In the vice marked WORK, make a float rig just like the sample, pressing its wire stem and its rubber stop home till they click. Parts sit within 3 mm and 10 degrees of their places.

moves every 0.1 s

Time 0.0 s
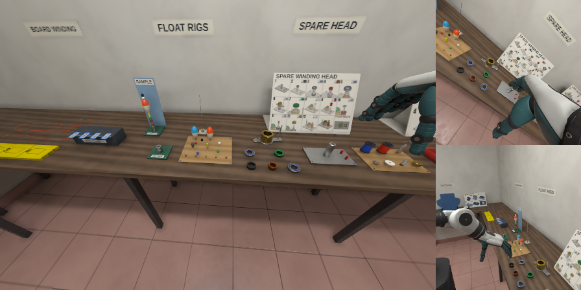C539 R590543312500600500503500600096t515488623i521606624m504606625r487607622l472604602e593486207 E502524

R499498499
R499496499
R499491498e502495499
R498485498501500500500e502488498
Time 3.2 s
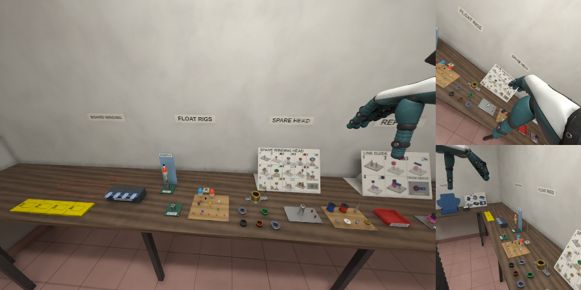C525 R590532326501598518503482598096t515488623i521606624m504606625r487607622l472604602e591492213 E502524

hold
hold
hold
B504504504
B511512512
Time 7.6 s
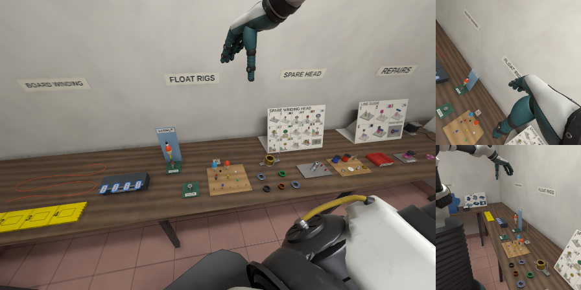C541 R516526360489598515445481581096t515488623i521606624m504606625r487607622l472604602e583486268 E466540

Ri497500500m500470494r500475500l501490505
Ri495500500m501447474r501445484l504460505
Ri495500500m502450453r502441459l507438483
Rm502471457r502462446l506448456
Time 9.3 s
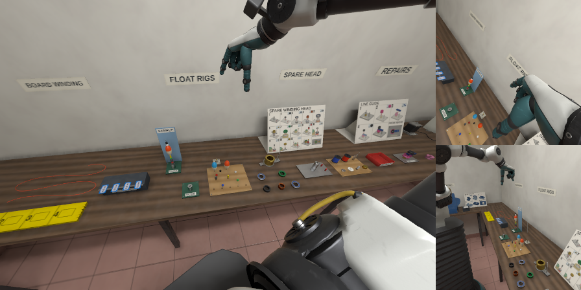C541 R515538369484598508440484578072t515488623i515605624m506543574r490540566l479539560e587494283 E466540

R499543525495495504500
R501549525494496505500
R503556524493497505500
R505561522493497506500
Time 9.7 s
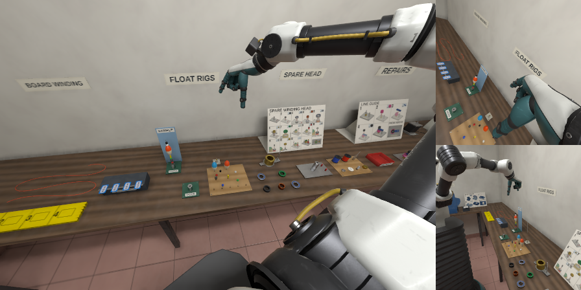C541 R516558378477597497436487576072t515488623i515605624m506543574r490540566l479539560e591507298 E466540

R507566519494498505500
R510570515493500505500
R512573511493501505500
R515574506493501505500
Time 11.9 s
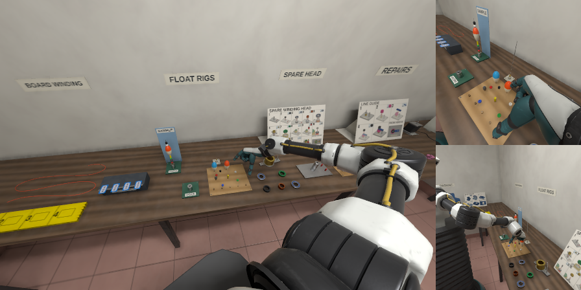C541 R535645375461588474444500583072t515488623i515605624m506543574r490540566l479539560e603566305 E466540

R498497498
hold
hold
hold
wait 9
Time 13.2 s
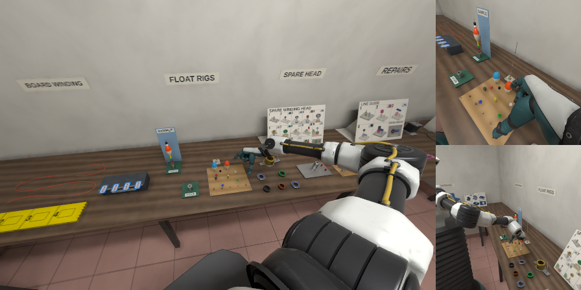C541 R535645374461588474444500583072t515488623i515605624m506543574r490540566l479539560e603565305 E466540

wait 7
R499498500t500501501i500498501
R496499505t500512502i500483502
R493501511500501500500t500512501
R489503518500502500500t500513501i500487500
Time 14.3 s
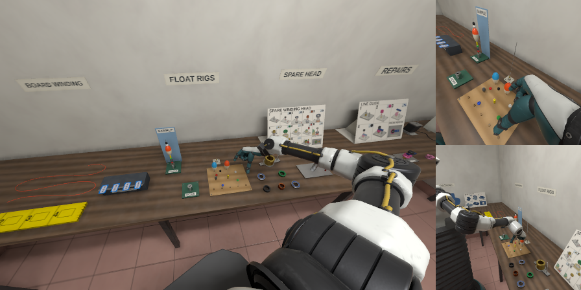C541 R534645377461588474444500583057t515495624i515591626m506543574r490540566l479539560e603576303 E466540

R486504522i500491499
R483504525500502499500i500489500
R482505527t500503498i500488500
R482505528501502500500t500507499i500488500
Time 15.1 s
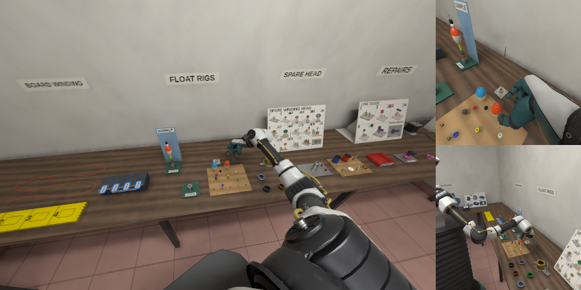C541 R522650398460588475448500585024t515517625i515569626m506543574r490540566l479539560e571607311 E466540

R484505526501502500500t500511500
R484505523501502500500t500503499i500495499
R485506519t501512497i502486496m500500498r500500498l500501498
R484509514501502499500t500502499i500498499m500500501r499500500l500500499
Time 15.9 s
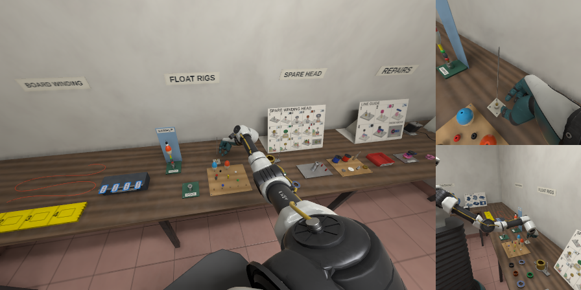C541 R510659411459588477451500587007t516530623i516561624m506543574r490540566l479539559e547605322 E466540

R488509495
R488508493
R489505493
R491503494
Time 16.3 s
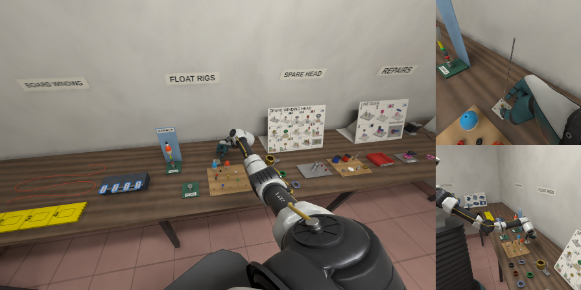C541 R505663409459588477451500587011t515528625i515565625m506543574r490540566l479539560e544607321 E466540

R493502495
R496501496
hold
hold
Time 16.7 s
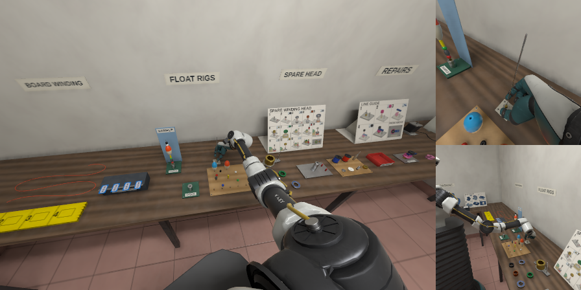C541 R503664408459588477451500587011t515528625i515565625m506543574r490540566l479539560e544608320 E466540

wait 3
R500497498
hold
hold
R500498498
hold
R500498498
R500501499
R500507502
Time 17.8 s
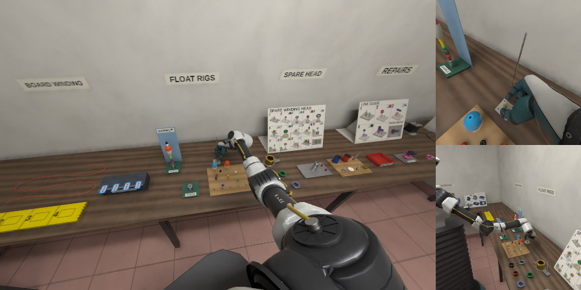C541 R503665408459588477451500587011t515528625i515565625m506543574r490540566l479539560e544608320 E466540

R500511503
R500511501
R500507499
R499502498
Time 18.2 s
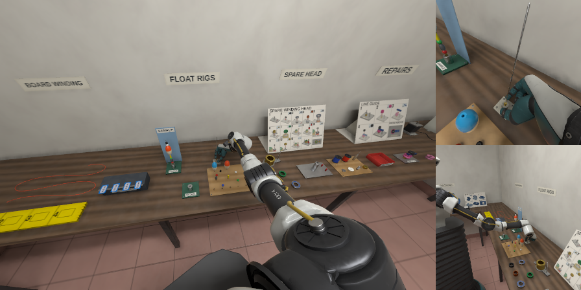C541 R504670409459588477451500587011t515528625i515565625m506543574r490540566l479539560e540604323 E466540

R499498498
hold
hold
Rt500507500i500495500
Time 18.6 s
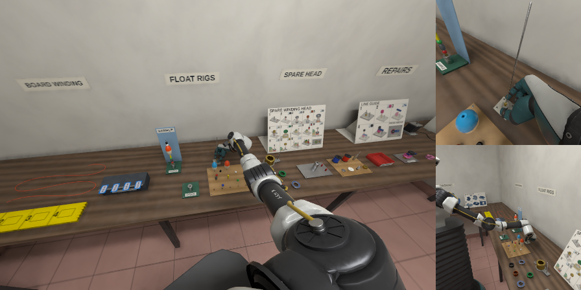C541 R503670409459588477451500587011t515528625i515565625m506543574r490540566l479539560e540604323 E466540

hold
Rt500506500i500494500
Rt500501500i501494500
Ri501494500
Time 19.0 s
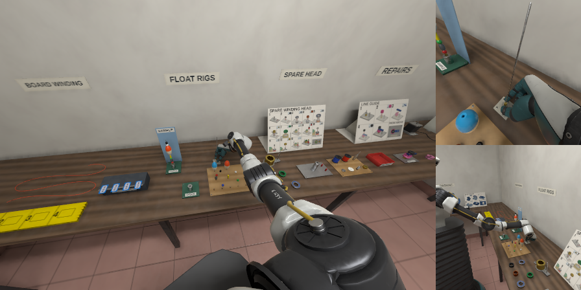C541 R503670409459588477451500587003t515533625i516559626m506543574r490540566l479539560e540604323 E466540

Rt500505499i500497499
Rt501510497i501494497m500500498r500500498l500500499
Rm500500497r500500497l501500497
Rt500509498i501493498m500500497
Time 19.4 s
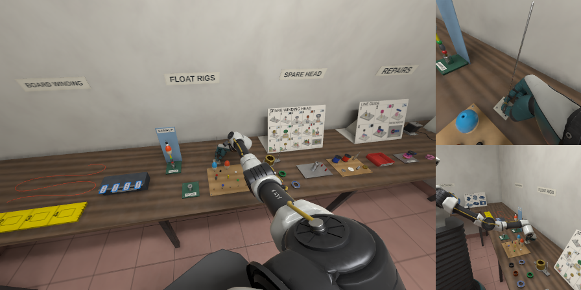C541 R503670409459588477451500587000t516537624i516556625m506543572r490540564l479539558e540604323 E466540

Rt500508498i501493498m500500497r500500497l501500497
Rt500509497i501491497m500500497r500500497
Rt500510497i501490497m500500497l500500498
Rt500511496i502489496m500500497r500500497l500500498
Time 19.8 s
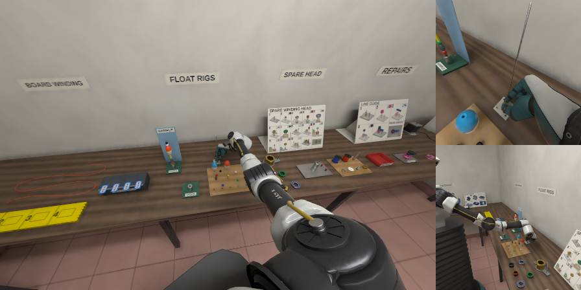C541 R503669410459588477451500587000t516537624i516555625m506544568r490540561l479539555e540604323 E466540

hold
R500495497t501513496i502489496m500500497r500501497l500501498
R500489497
R500483498t501510497i502490497m500500497l500501498
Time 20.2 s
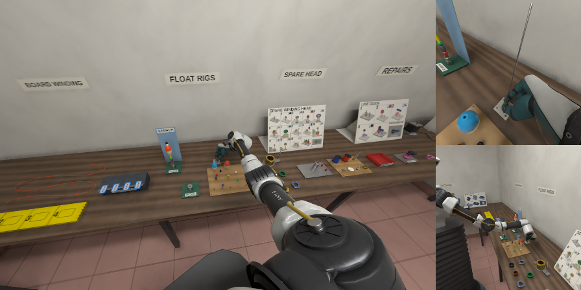C541 R503667409459588477452500587000t515538624i516555625m506544565r491541558l479540553e541605322 E466540

R500478498t501506499i501494498m500501498r499501499
R499474498t500504499i500495498m500501499r499502499l500501499
R499468497m500500501r499501500l500501501
R496464494t501506498r500501501l500500501
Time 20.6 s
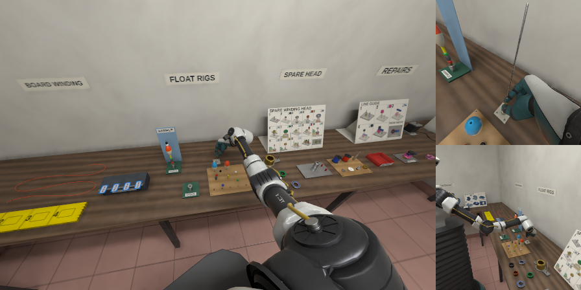C541 R503657409459588477452500588000t515537625i516555625m506544564r490542557l478541552e545608320 E466540

R492463487i501494498
R485470477500498500500t501508498i501493498
R479480469500493500500t502509497i502491497m500501499r500500499l501500499
R475491463500490500500t502510497i502490497
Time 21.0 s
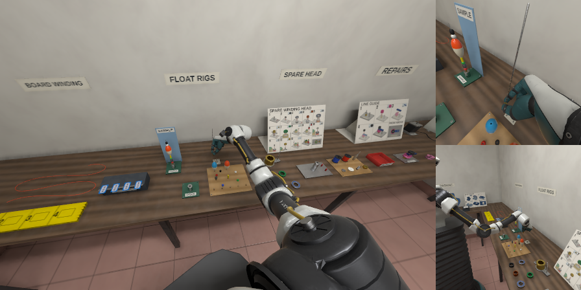C541 R497647400461589475447500585000t515538624i517555625m506545564r490542557l478541552e550612315 E466540

R473499462500490501500t502511496i502489495m500501498r500501498l500501499
R473502461499492501500t502512496i502487495l500501499
R472503461499492500500
R473503461500491500500
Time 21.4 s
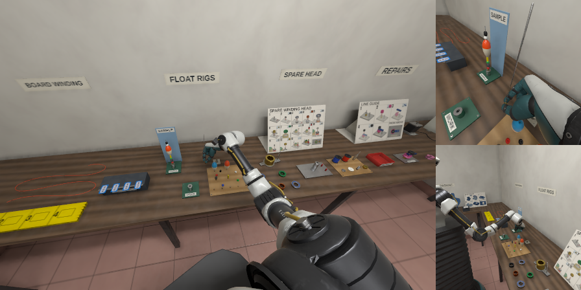C541 R486649385464589471437500578000t515538624i517555625m506545563r490543556l478542551e549619308 E466540

R474504462500491500500i501488495
R475505464500492501500
R477507467500493501500
R479509470499494500500t502511496i502490496
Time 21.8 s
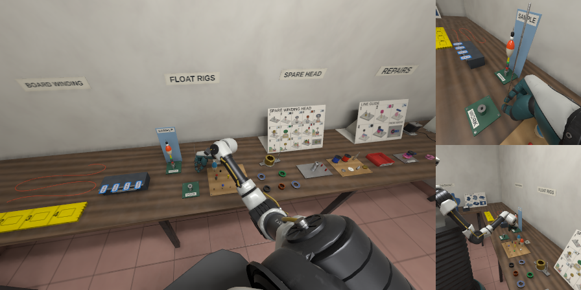C541 R477652371467588467430499571000t515538624i516555625m506545563r490543556l478542551e545625300 E466540

R481510473499494500500t502507498i501494498
R483510475500495500500t502505499i501495499m500499501r500500501l500500501
R485510478500495500500t501505499m500499502r500499501l500499501
R488509481500496500500r500499502l501499502
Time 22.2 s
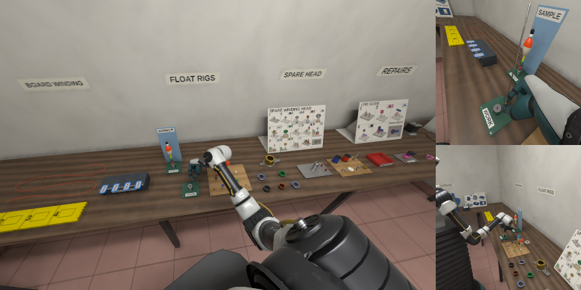C541 R471656362469588465425500566000t516537625i516556626m507544564r490543557l478541552e539629294 E466540

R490508485500497500500m500500502
R494504490500498500500
R497501495
R499499498
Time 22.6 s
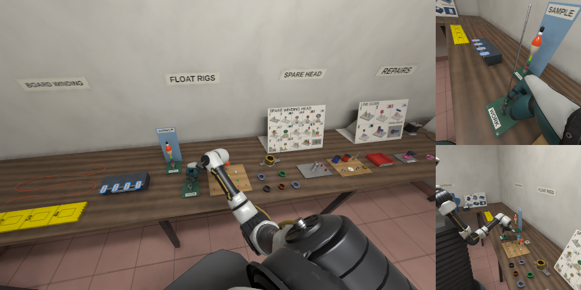C541 R469658359470588464423500564000t516537625i516555626m507544566r490542558l479541553e537631291 E466540

hold
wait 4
R499499500
hold
hold
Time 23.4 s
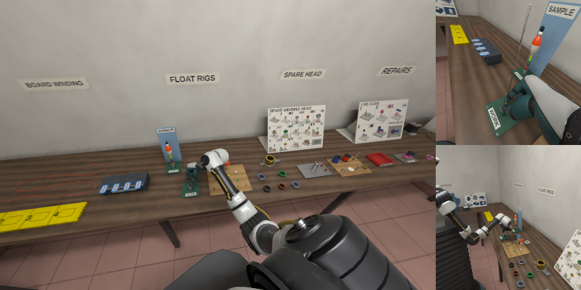C541 R468659359470588464423500564000t516537625i516555626m507544566r490542558l479541553e537630291 E466540

hold
R500499498502500501500
R501501498502500502500
R501502498
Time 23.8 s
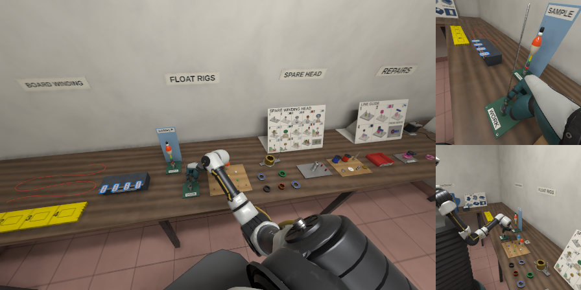C541 R469659359468588465423498564000t516537625i516555626m507544566r490542558l479541553e538631291 E466540

R500503499
R500503499
R500504499
R500504499
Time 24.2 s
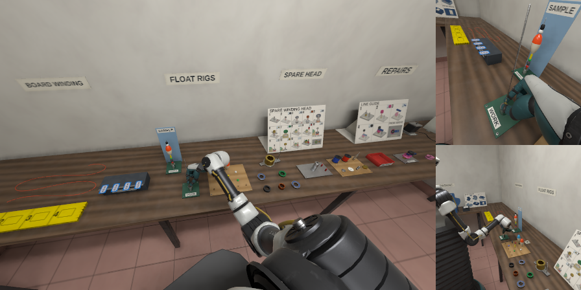C541 R469661359468588465423498564000t516537625i516555626m507544566r490542558l479541553e538631290 E466540

R500504499
R500505498
R499505498
R499503499
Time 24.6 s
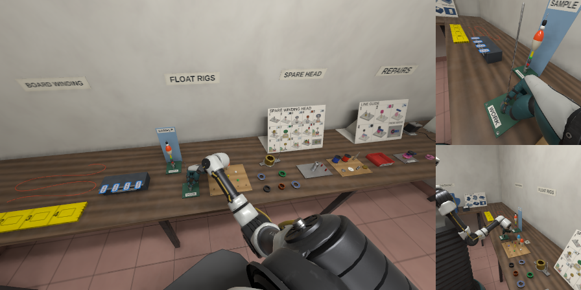C541 R469664359468588465423498564000t516537625i516555626m507544566r490542558l479541553e538631290 E466540

R499500499501500500500
R500498499
hold
hold
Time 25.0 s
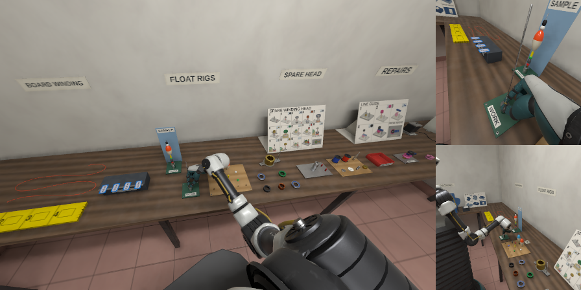C541 R469664359468588466423497564000t516537625i516555626m507544566r490542558l479541553e538631289 E466540

Rt500503499i500497499
Rt499500500i500499500
R499497499t500498500i500502500
R499495499t500496500i500504500
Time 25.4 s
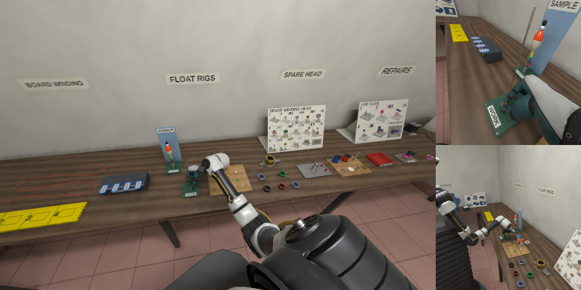C541 R469663359468588466423497564000t515535625i516556626m507544566r490542558l479541553e538631289 E466540

R499490499t500490499i499511499m500500502r500500502l500500502
R500484499501500500500t500479499i499522499m500498504r500499505l500499504
R500480499502500500500t500471500i499529500m500499504
R500479498t500466500i500535500m500499504r500499504l500499504
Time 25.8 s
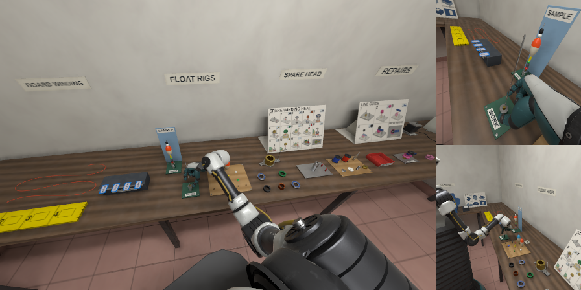C541 R469658359468589467423496564038t515510625i515583626m507543570r490541563l479540557e538631290 E466540

R500478498501500500500t500474499i500525499m500501505r500499503
R499477499501500500500t500483498i500516498r500500502
R499478499502500500500r500500502
R499478499r500500501l501500501
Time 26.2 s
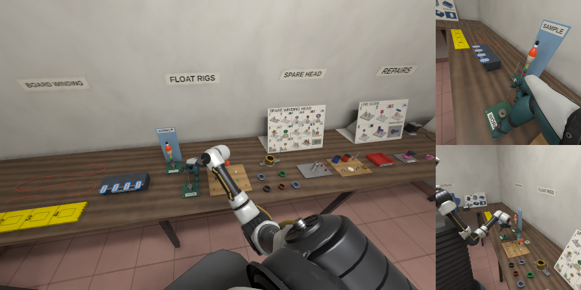C541 R468649359468589469423495564071t515488623i515604624m507544574r490541566l478540559e538630291 E466540

R500478498502500500500
R500478499i500501500
R500479498501499500500
R499478499501499500500
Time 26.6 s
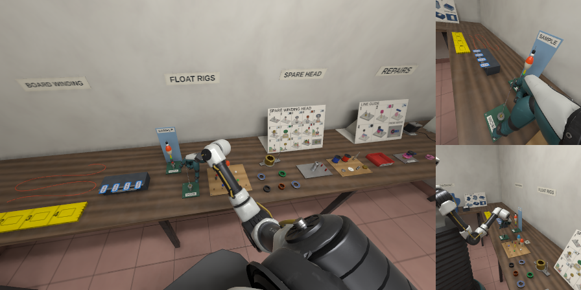C541 R469641359468590470423494564072t515488623i515606624m507544574r490541566l479539560e538630293 E466540

R499477499502500500500
R499478499502500500500
R498481498503500500500
R497485499505499500500
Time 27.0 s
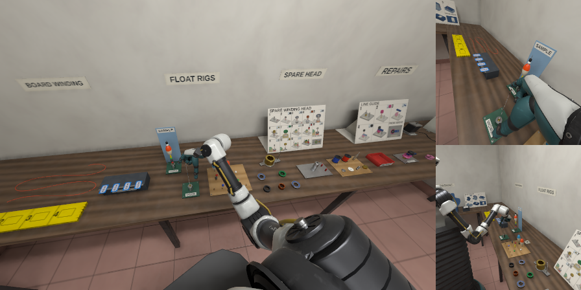C541 R468634359468591474423492563072t515488623i515606624m507544574r490541566l479539560e538629295 E466540

R495490500508499501500
R494495500511499501500
R494499499511500500500
R495501499510500500500
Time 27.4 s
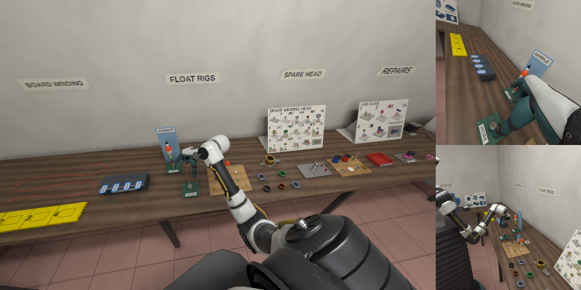C541 R466632360468594486423483561072t515488623i515606624m507544574r490541566l479539560e534630292 E466540

R496502500509499500500
R496502500508499500500
R495501500508499500500
R495501500508500500500
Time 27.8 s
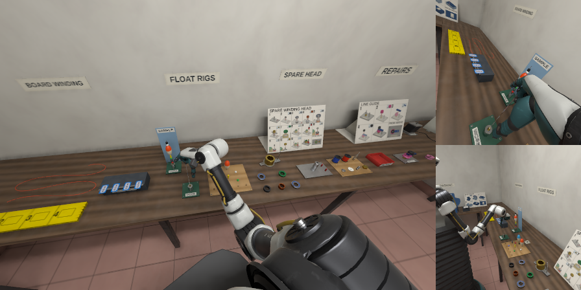C541 R465634361468595496422476557072t515488623i515606624m507544574r490541566l479539560e532632288 E466540

R496501500509500501500
R496501499509500501500
R496501499509499500500
R495501500509499500500
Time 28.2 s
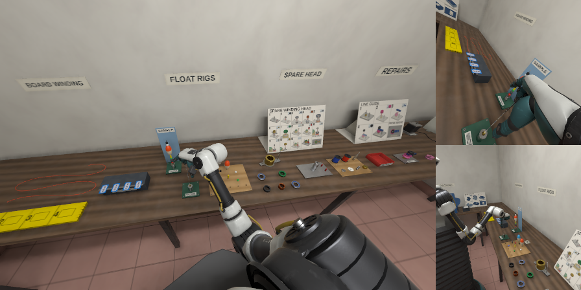C541 R463635362467594507422469554072t515488623i515606624m507544574r490541566l479539560e530633284 E466540

R496502500510499500500
R496502500509500500500
R496501500509500500500
R496501500509500501500
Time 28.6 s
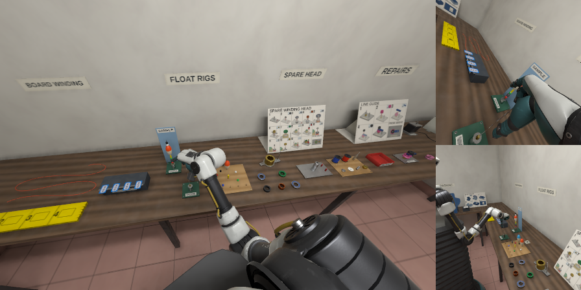C541 R462636363467592519421462549072t515488623i515606624m507544574r490541566l479539560e528634279 E466540

R497502500509499501500
R497501500507499500500
hold
R498499499502500500500
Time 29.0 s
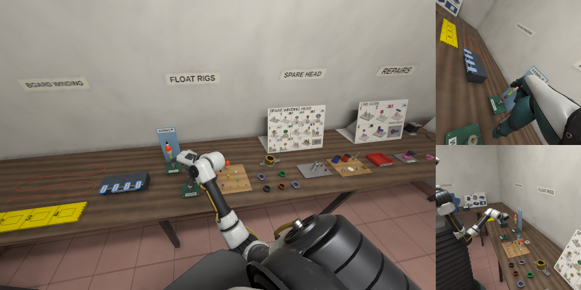C541 R461637363466591526421458545072t515488623i515606624m507544574r490541566l479539560e527635276 E466540

hold
R500499499
hold
R500501499
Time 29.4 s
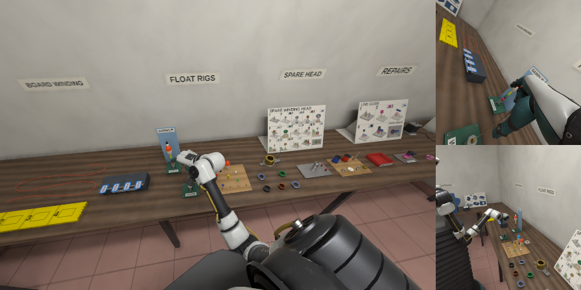C541 R461637363466590527421457545072t515488623i515606624m507544574r490541566l479539560e527635276 E466540

R499505499499500500500
R499507499
R500506499
R500505499
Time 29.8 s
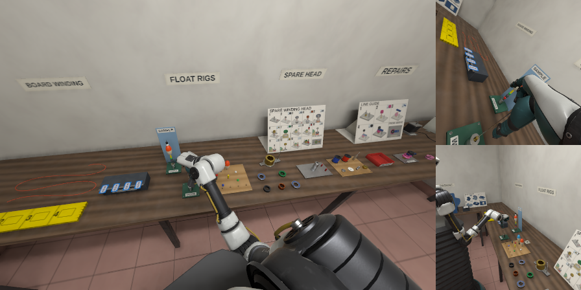C541 R461639363466590526421458545072t515488623i515606624m507544574r490541566l479539560e528635275 E466540

R500506499
R499507499
R499509499
R499511499
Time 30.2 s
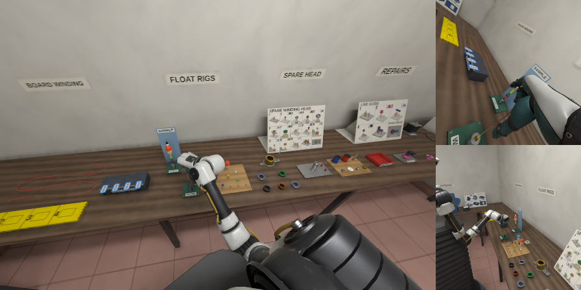C541 R461640364466590526421458545072t515488623i515606624m507544574r490541566l479539560e528635275 E466540

R499512499
R500512499
hold
R499506499
R499495499
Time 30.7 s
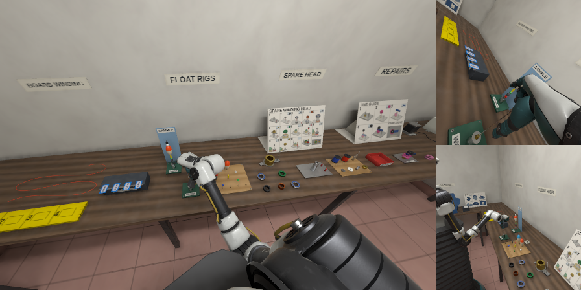C541 R461641364467591525421459545072t515488623i515606624m507544574r490541566l479539560e528635276 E466540

R499484500
R500476502
R504475508
R510482517
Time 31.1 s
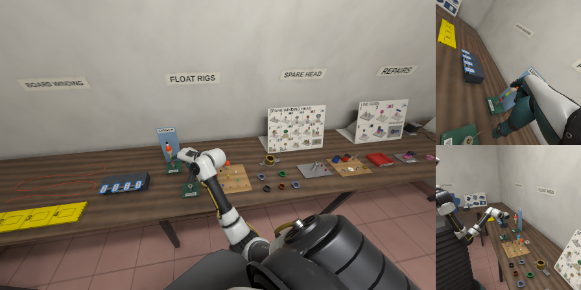C541 R462633366466591526421458545072t515488623i515606624m507544574r490541566l479539560e528635279 E466540

R513489522
R512494521
R508495514
R503497506
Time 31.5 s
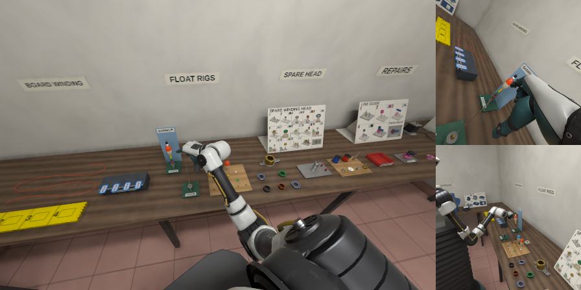C541 R466631373466591526421458545072t515488623i515606624m507544574r490541566l479539560e535632287 E466540

hold
hold
hold
hold
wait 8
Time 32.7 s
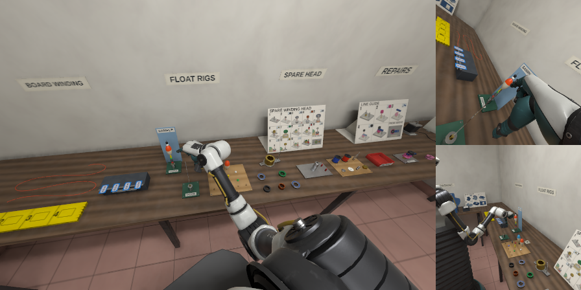C541 R466631373466590526421458545072t515488623i515606624m507544574r490541566l479539560e535632288 E466540

R503502499499505501500t500511502i500495502
R507505500497510502500t500516501i500488502
R511509500496514502500t500516498
R513510501496517503500t500511492i500488496
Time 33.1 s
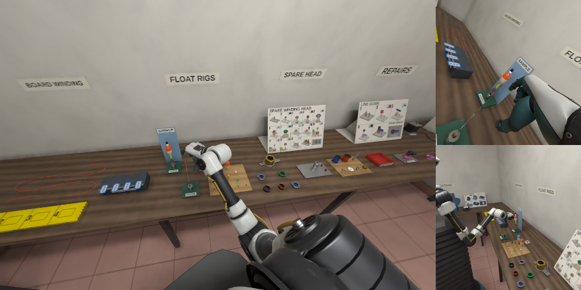C541 R470634374468591527430458557049t515505623i515594626m507544574r490541566l479539560e535633285 E466540

R515511502496518503500t501512485i500490491
R516511502496519503500t501510486i501487483
R517509503496519503500t501512490i501489486
R517509502495519503500t501510495i501490491
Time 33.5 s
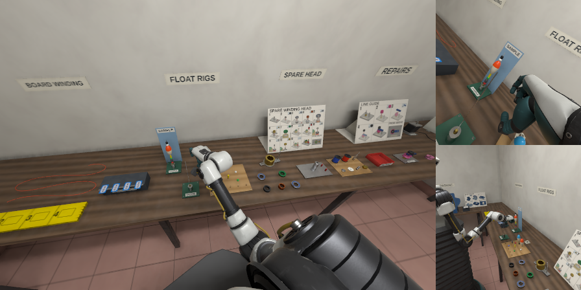C541 R476638375470591529449459576027t517519608i516577609m507544574r490541566l479539560e535635278 E466540

R515507502495519503500t500504498i499501501
R513505502495519503500t500505498i500499499m500500499r500500499l500500499
R513504502496519503500t500501500i501495499m500499500r500499500l500499500
R514504502496519503500i500498498
